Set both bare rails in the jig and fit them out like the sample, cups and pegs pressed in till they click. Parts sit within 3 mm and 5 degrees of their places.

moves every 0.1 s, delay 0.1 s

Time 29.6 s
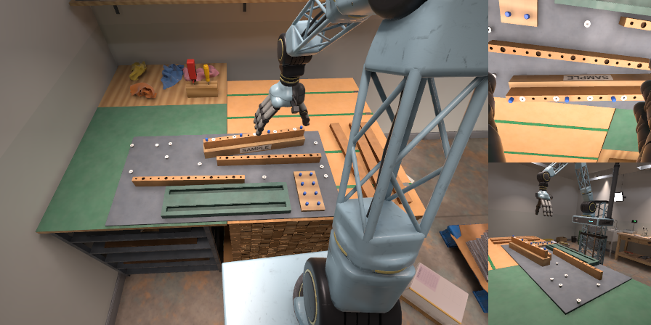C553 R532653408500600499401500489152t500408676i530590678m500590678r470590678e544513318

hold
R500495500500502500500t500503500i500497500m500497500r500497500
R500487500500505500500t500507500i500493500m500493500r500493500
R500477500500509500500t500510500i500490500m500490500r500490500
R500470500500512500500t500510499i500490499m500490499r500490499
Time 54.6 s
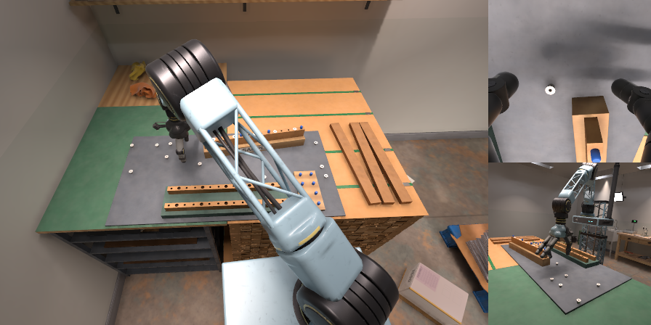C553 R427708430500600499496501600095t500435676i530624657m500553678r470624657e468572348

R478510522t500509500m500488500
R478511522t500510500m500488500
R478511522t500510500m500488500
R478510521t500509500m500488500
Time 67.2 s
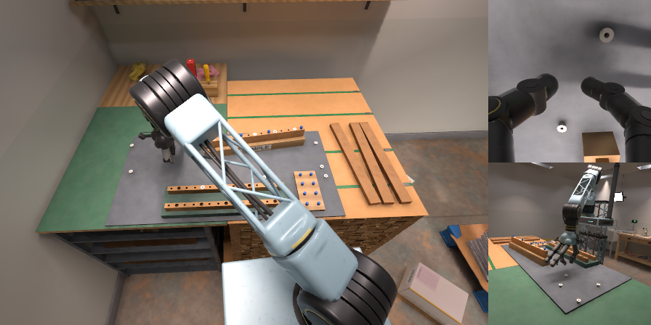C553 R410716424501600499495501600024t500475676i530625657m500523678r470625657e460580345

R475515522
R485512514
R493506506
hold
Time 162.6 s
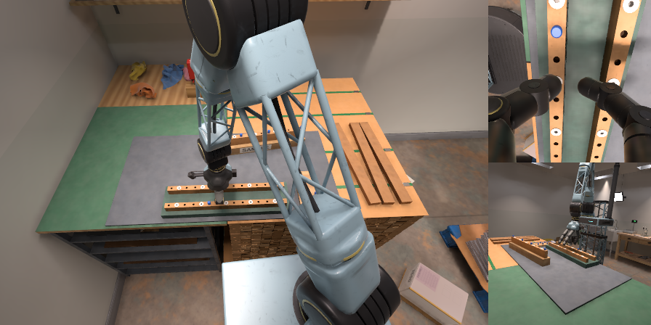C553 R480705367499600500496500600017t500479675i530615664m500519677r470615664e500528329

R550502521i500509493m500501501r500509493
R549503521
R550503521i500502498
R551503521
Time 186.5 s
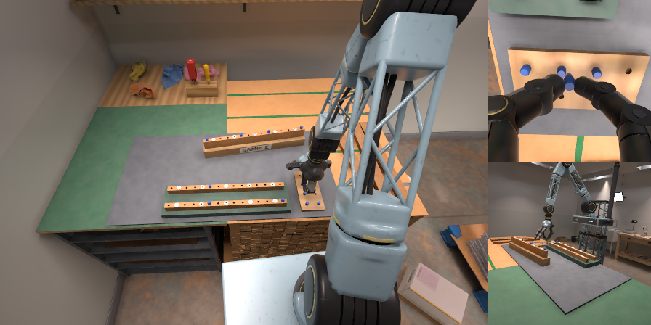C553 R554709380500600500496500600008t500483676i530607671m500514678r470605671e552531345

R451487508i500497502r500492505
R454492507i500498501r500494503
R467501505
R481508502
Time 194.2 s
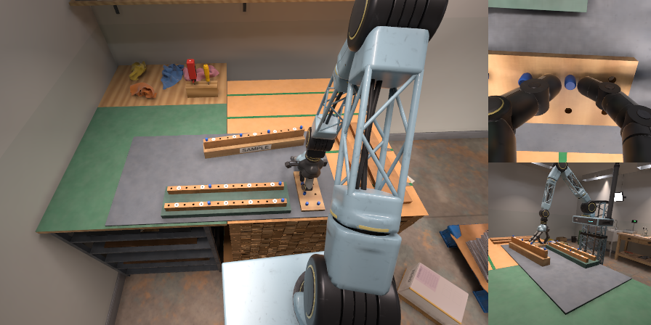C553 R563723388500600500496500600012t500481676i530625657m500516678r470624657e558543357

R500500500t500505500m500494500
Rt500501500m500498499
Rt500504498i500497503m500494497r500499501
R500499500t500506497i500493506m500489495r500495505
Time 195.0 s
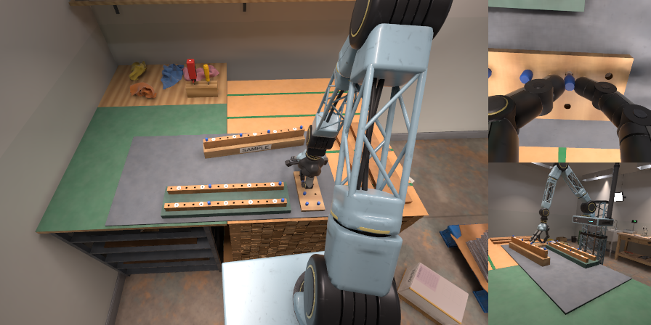C553 R561715388500600500496500600008t500483676i530614666m500514678r470614666e557538352

R469465493i500492505r500492505
R458471491i500492505r500492505
R450479489i500492505
R447485489i500492505r500494503
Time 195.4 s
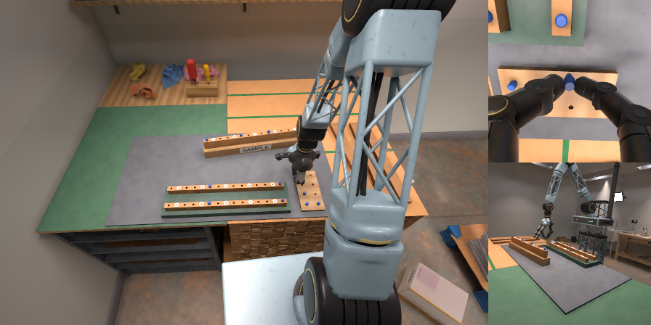C553 R546705385500600500496500600008t500483676i530606671m500514678r470606671e545528342

R446491488
R446494488r500494503
R445497488i500498501r500494503
R445498488
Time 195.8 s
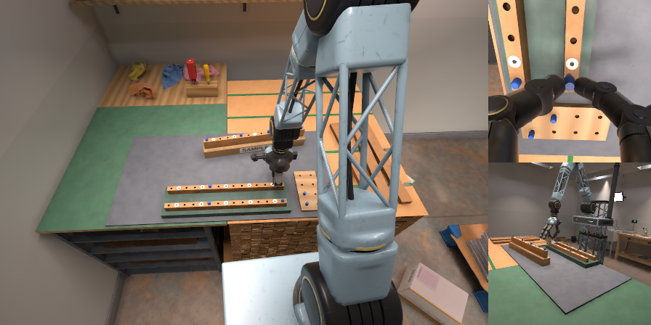C553 R523702380500600500496500600008t500483676i530600674m500514678r470599674e529525337

R445498488
R446498488i500499500r500497501
R446498487
R445498487
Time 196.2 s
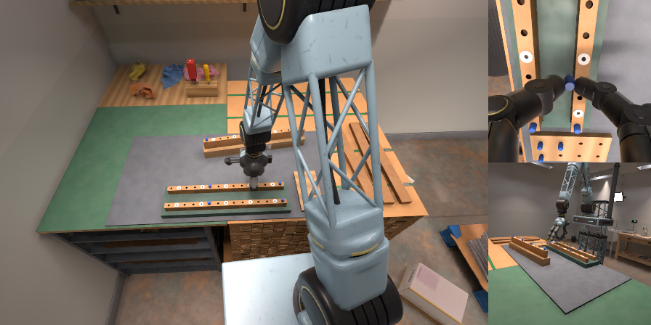C553 R500701375501600500496500600008t500483676i530598675m500514678r470595676e514525332

R445498488i500497501
R445499488
R445499488
R445498488
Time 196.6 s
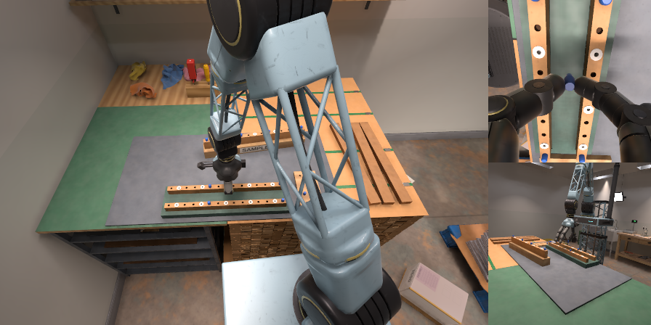C553 R474700370501600500496500600008t500483676i530596676m500514678r470594676e499527326

R446498488500500501500
R446498487
R446499488
R445500487
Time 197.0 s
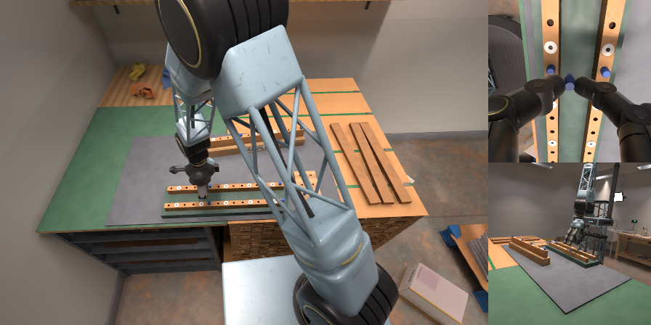C553 R454700365500600500496500600008t500483676i530596676m500514678r470594676e487530320

R445502488
R446505488
R448510489
R453515489
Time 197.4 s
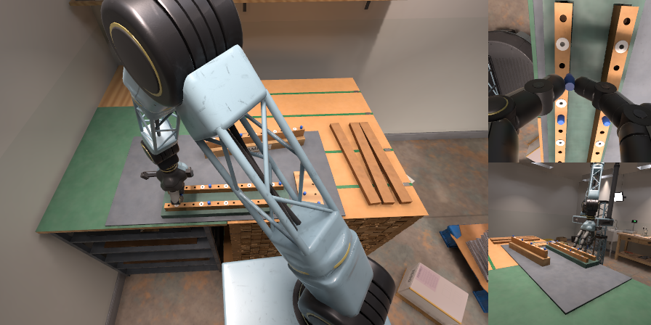C553 R431702361501600500496500600008t500483676i530596676m500514678r470594676e474536315

R467518492
R483517496
R495511499
hold
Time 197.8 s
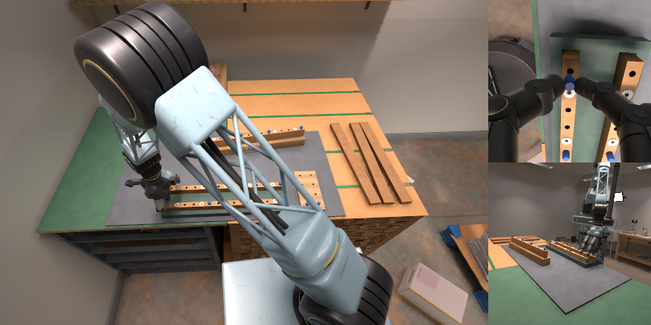C553 R422708358501600500496500600008t500483676i530596676m500514678r470594676e467542315

hold
hold
hold
hold
hold
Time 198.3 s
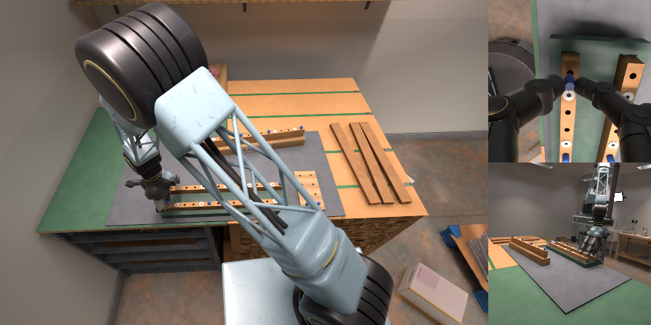C553 R422708358500600500496500600008t500483676i530596676m500514678r470594676e467542316

R500502501
R500504501
R500504501
R500503500
R501503500
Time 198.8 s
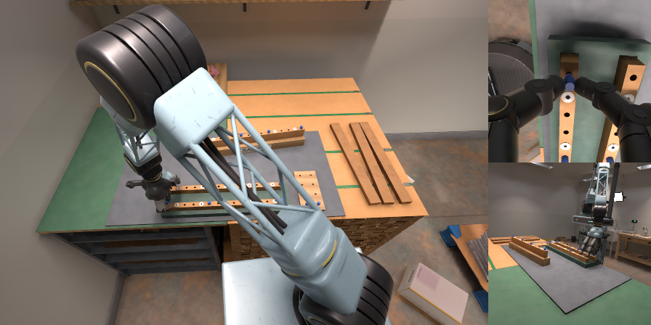C553 R422710359500600500496500600008t500483676i530596676m500514678r470594676e466543316

R501504500
hold
R500501500
hold
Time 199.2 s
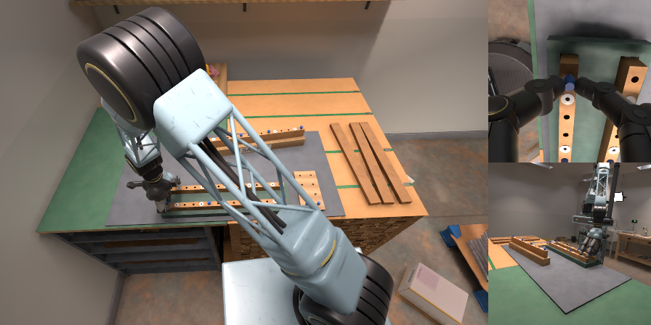C553 R422711359500600500496500600008t500483676i530596676m500514678r470594676e466544317

hold
R500503499t500514494i500503498m500478490r500504498
R500506498t500522489i500504498m500466481r500505497
R500509499t500526486i500502499m500460476r500503499
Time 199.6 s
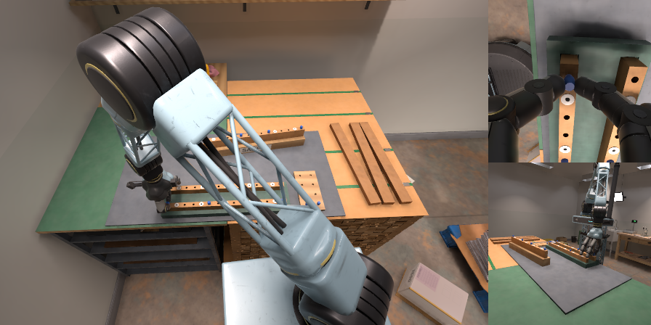C553 R422712359500600500496500600006t500484675i530598675m500514678r470597675e465544317

R500510499t500525487i500499501r500499500
R501511499i500497502r500497501
R501512499r500497501
Rt500524488i500498501
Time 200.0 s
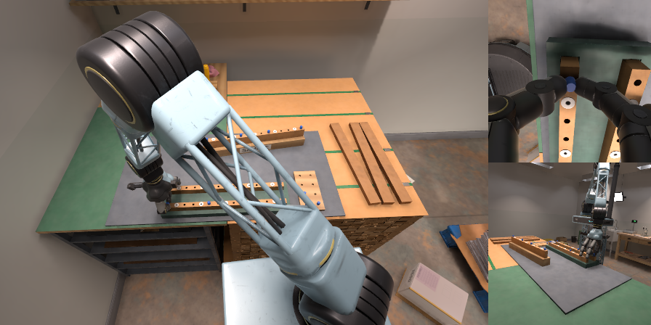C553 R422714359500600501496499600005t500485674i530596676m500514677r470595675e464545318

Rt500519491m500469484
R500504499t500507497i500500499m500489496
R500500499t500501500i500501499m500500501
Rt500499500m500500501
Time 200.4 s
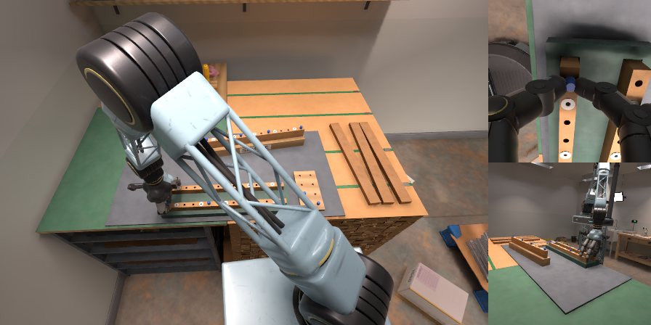C553 R422713359500600501496499600007t500485674i530595676m500515677r470595675e465545317

Rm500500499
Rt500499499i500501500m500500499
R500500500t500497500i500502499m500502499r500502499
R500498500m500502500
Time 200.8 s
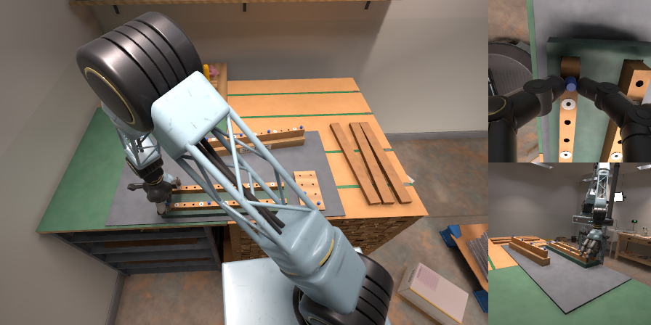C553 R422713358500600500496500600012t500482674i530597675m500518677r470596675e465545317

R500489502t500497500m500502500
R500481505t500499500i500501500
R500483511t500498500i500512494m500501500r500513493
R500491515t500498501i500516491m500501500r500516491
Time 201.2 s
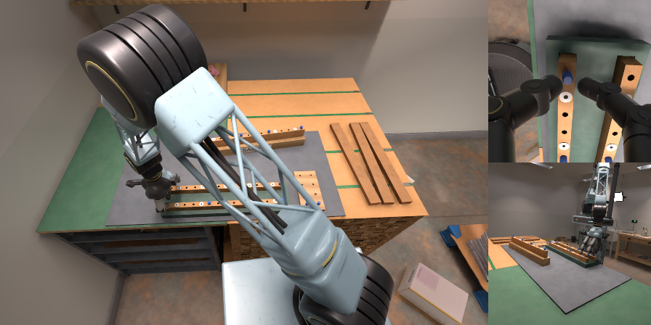C553 R422707362500600500496500600016t500480674i530604672m500519677r470603672e467542317

R499500514i500516490r500521487
R499504509t500498501i500515489r500516489
R500507503i500512491m500501501r500512491
R501508501i500508493
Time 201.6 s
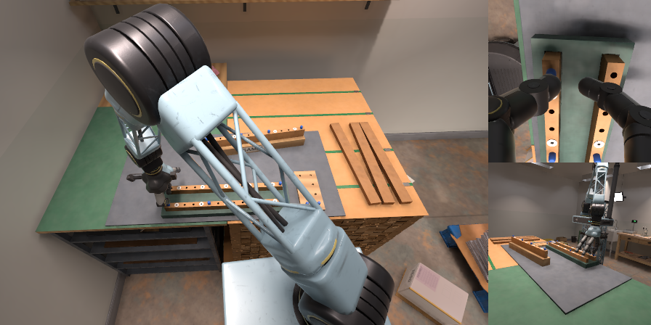C553 R421709365500600500496500600018t500479675i530622660m500520678r470622659e467544319

R501509500t500499501
R500511501500500500500t500498501
Rt500497502r500501499
R500510501
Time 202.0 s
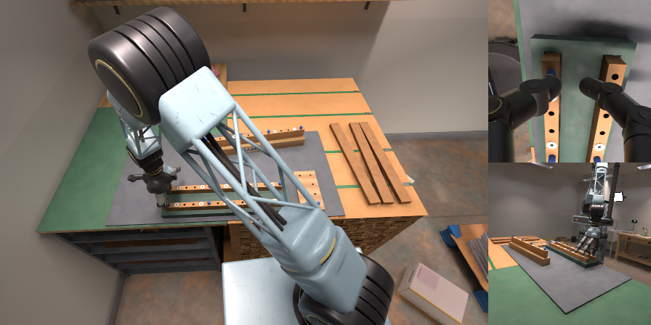C553 R421710365500600499496501600018t500479674i530624657m500521678r470624658e467545321

hold
Rt500496503
R500509500
R500504500
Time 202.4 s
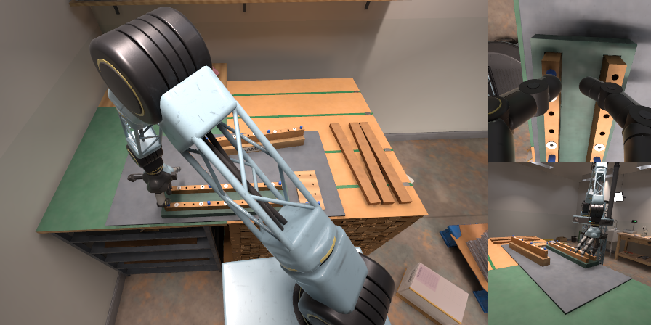C553 R421709365500600498496502600018t500479675i530624657m500521678r470624657e467545321

R501499500t500495504
R507495500
R516492499
R532492500t500499500
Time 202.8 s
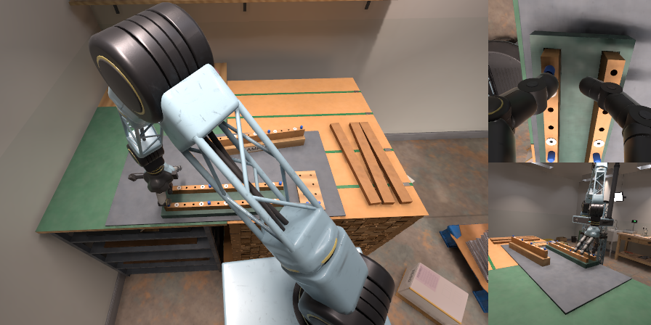C553 R425707365500600500496501600023t500474678i530624657m500521678r470624657e470542319

R546494500t500502498i500501500
R555497501t500503498
R556498500
R555499500
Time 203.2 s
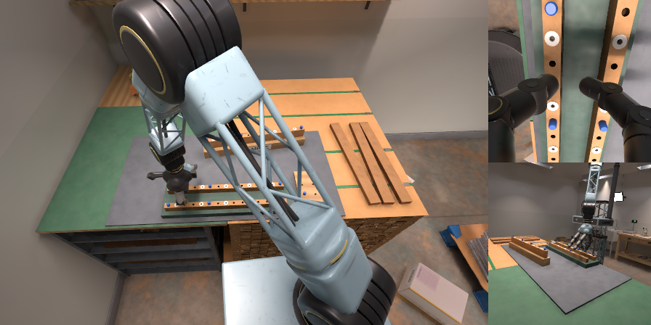C553 R448706364500600500496500600021t500477676i530625657m500521678r470624657e480535322

R555499500
R556500501
R556500501
R556500500
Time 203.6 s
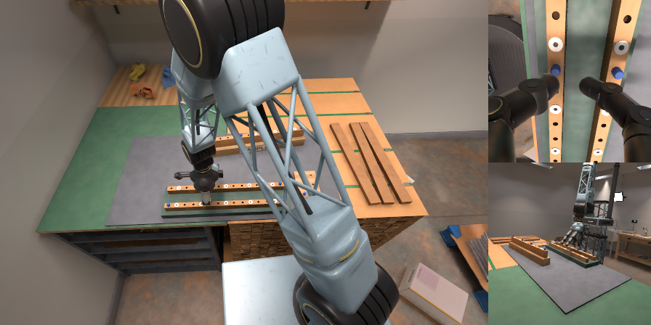C553 R469706365499600500496500600020t500477676i530625657m500521678r470624657e493530327

R555501500
R555501500
R556500501
R556500500
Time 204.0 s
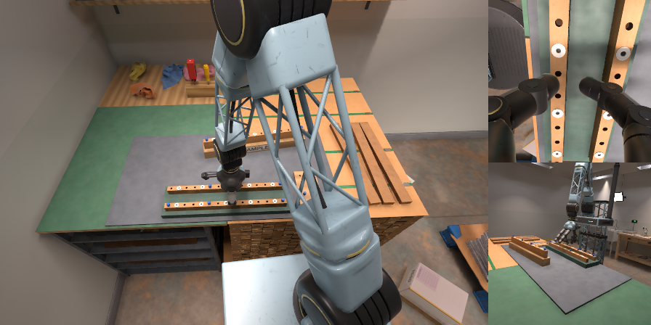C553 R492706364500600500496500600020t500477676i530625657m500521678r470624657e508527331

R556500500
R556501500
R556501501
R556501500
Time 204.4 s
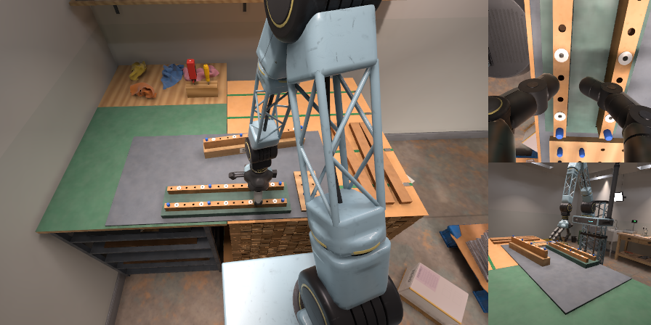C553 R518706364499600500496500600020t500477676i530625657m500521678r470624657e524525336

R556500500
R555500500
R555500500500500499500
R556502500
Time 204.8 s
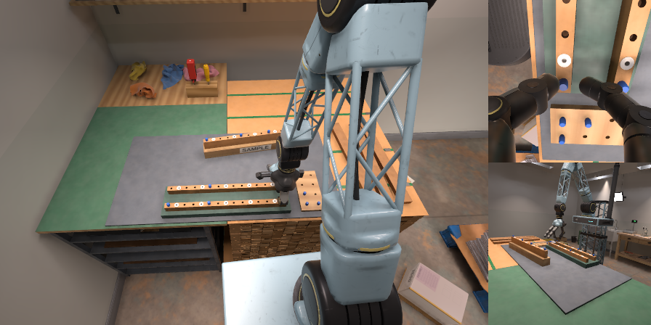C553 R541706364500600500496500600020t500477676i530625657m500521678r470624657e541525337

R556503500
R556505501
R555507500
R553512500
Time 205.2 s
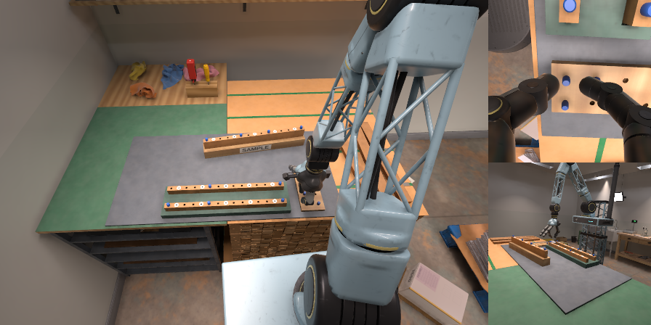C553 R562708364500600499496501600020t500477676i530625657m500521678r470624657e559527338

R548517500
R533519500
R517518500
R505511500
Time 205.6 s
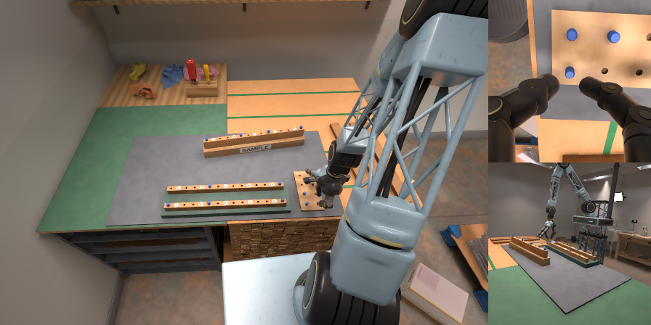C553 R576716364500600499496501600020t500477676i530625657m500521678r470624657e572533343

hold
hold
hold
R500507500
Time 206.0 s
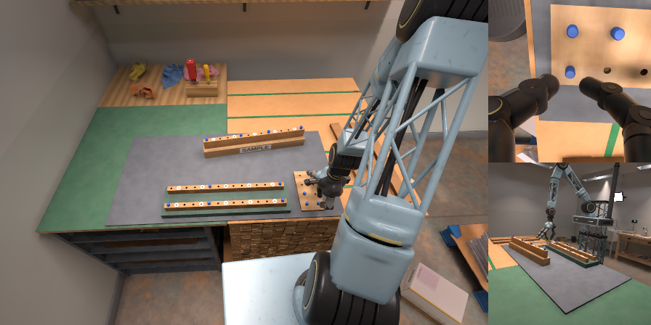C553 R577717364500600500496500600020t500477676i530625657m500521678r470624657e572534344

R499514500
R499515500
R500512500t500503500m500497500
R500507500t500506500m500494500
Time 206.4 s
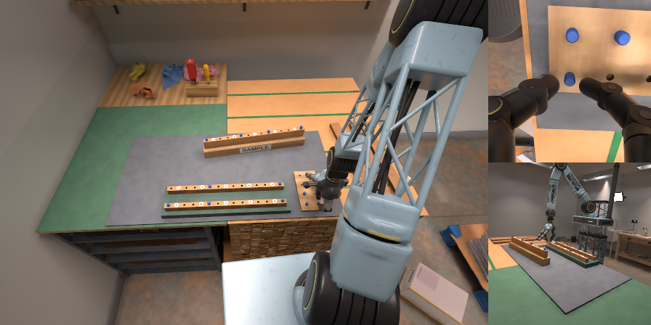C553 R577722364500600499496501600018t500478676i530625657m500519678r470624657e572538349

R500504500
R500502500t500506500m500494500
Rt500506500m500494500
Rt500503499m500496499
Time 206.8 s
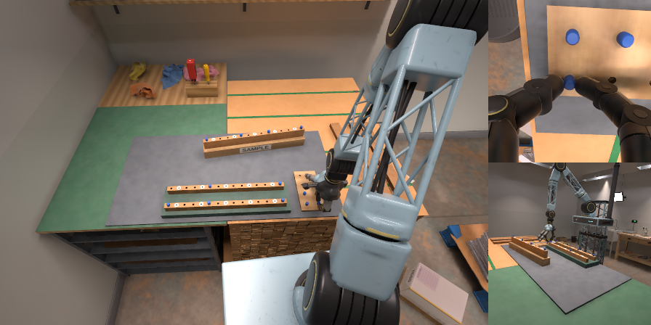C553 R576723364500600499496501600009t500483677i530625657m500515679r470624657e572539350

Rt500505497i500497502m500492496r500496504
Rt500507496i500493506m500487494r500493506
R500499500i500493506r500493506
R500494500t500508497i500492506m500487495r500492506
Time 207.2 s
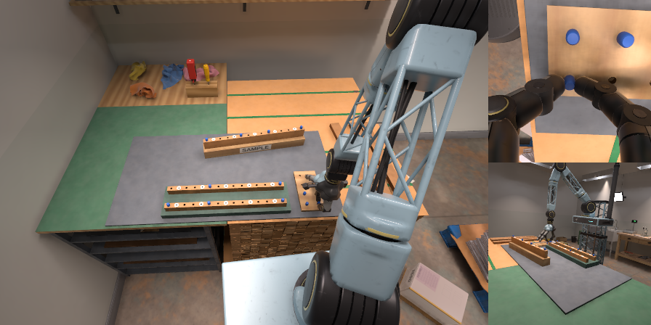C553 R576723364500600499496501600008t500483676i530619661m500514678r470619662e572539350

R498487500i500492506r500492506
R492477499i500492506r500492506
R484470499i500492505r500492505
R470469499i500492505r500492505
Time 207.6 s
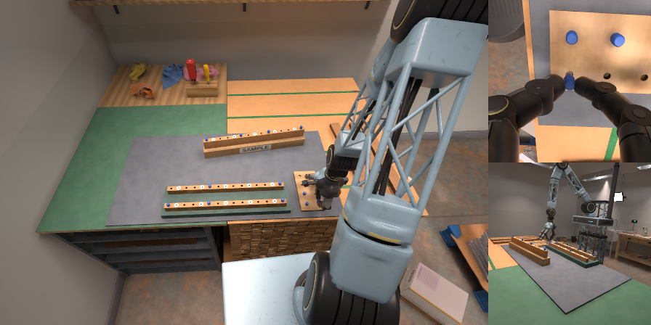C553 R573715364500600500496500600007t500483676i530610668m500514678r470610669e568532343

R459474498i500492505r500492505
R452480498i500492505r500492505
R450485498
R449489498
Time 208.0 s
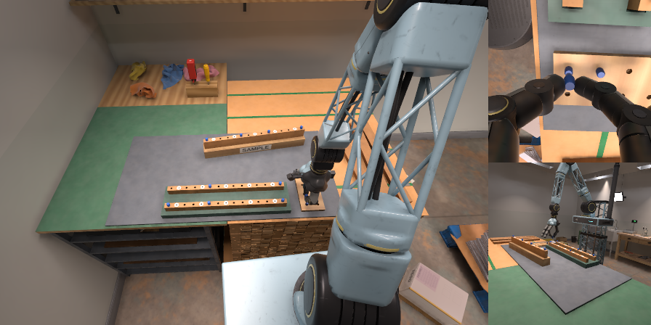C553 R555705363500600500496500600007t500483676i530601674m500514678r470601674e552524336

R448491498
R447493498
R447494498
R448496498
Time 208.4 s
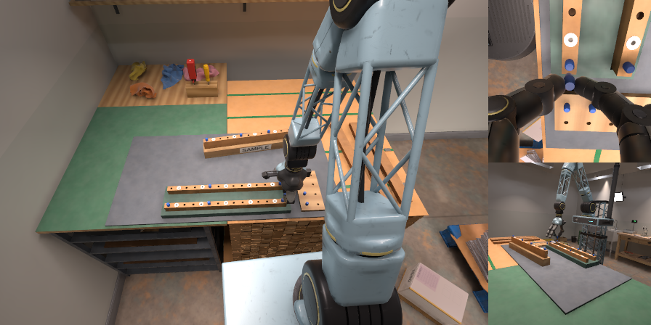C553 R530702362501600500496500600007t500483676i530599675m500514678r470599675e535522332

R448497497
R448499497
R448501497
R449507498
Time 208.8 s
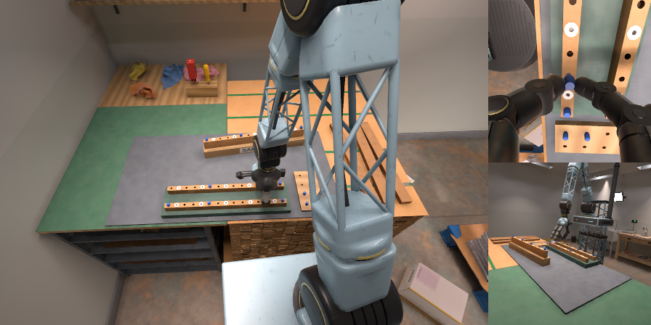C553 R508702361501600500496500600007t500483676i530599675m500514678r470599675e520522329

R454512498
R469516498
R484515499
R496510500
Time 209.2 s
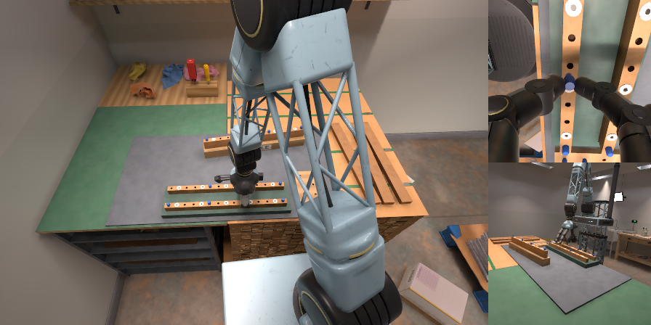C553 R497708361501600500496501600007t500483676i530599675m500514678r470599675e508527332

hold
hold
hold
hold
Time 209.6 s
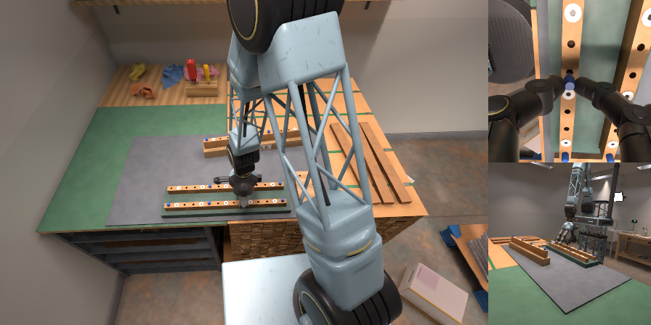C553 R497708361500600500496500600007t500483676i530599675m500514678r470599675e508528333

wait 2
R500502500
R500504501501500500500
R500505501
R500504500
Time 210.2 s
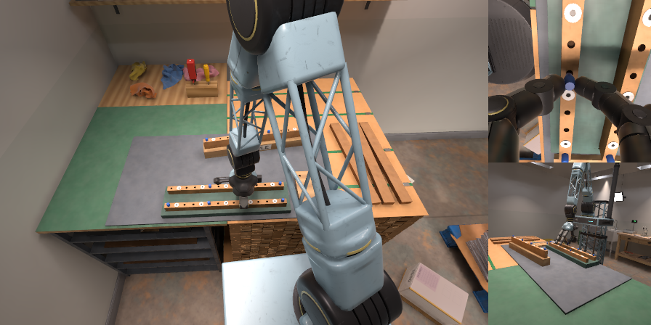C553 R497710361500600501496499600007t500483676i530599675m500514678r470599675e508529334

R500504500
R500504500
hold
hold
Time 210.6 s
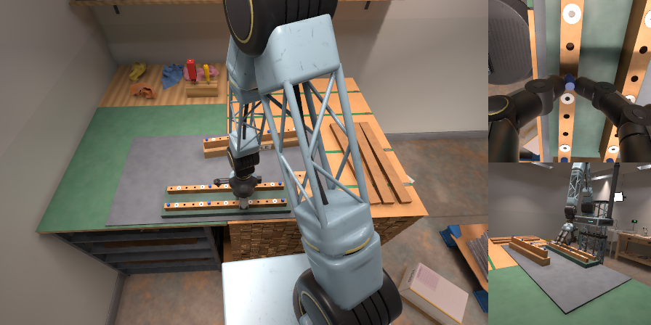C553 R497711361500600501496499600007t500483676i530599675m500514678r470599675e507530335

hold
R500504499t500514494i500503498m500477489r500502498
R500507499t500523489m500464480r500503498
R500509499t500527487i500501499m500459475r500501499
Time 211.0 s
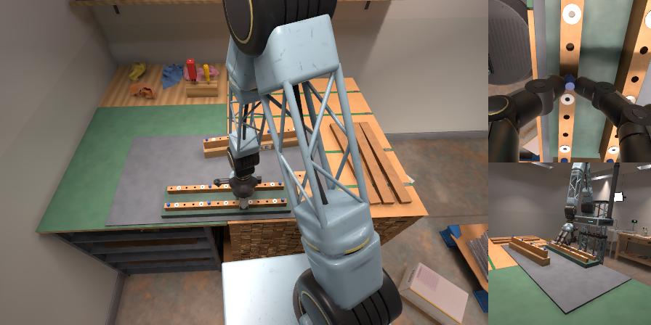C553 R497712361500600501496499600006t500484675i530601674m500514678r470600674e506531336

R500509499t500526487i500498501r500497501
R500510499i500497501r500496502
R500511499i500496502r500495502
R500510499t500526487m500460477
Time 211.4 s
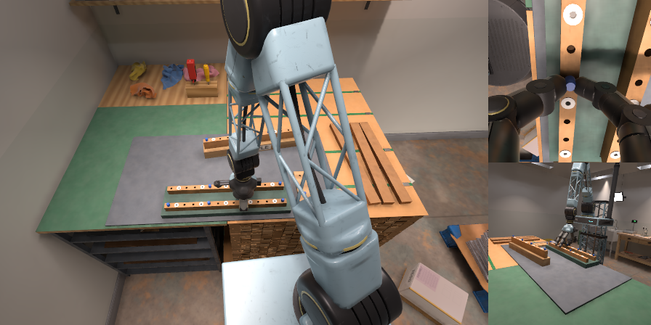C553 R497714361500600501496499600005t500485675i530599675m500513677r470598675e506532337

R500509499t500520490i500498501m500469484r500498501
R500505499t500507497i500501500m500489496r500501500
R500501499t500499500i500502499m500500501r500502499
R500500499r500502499
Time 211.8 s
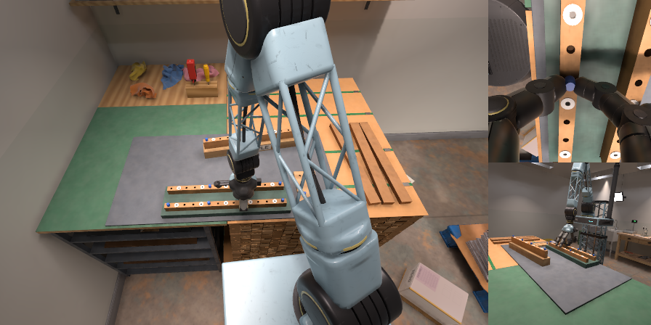C553 R497713361500600501496499600006t500484675i530598675m500514677r470596676e506532337

Rt500499500m500500499
Rm500500499
Rt500497500m500502499
Rt500496500m500503500
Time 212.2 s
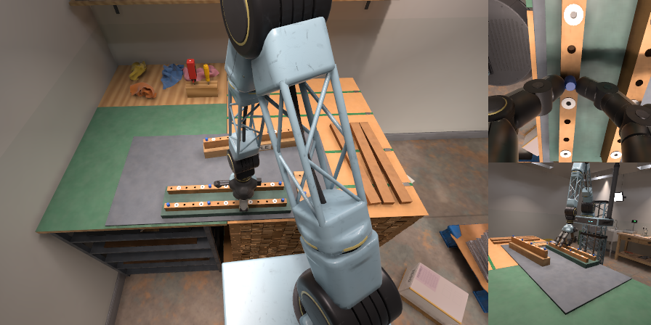C553 R497713361500600501496499600011t500482675i530599675m500517677r470597675e506532337

hold
R500493501t500498500
R500482503499500500500t500499500i500510494r500511494
R500480508t500499500i500516490m500501500r500517490
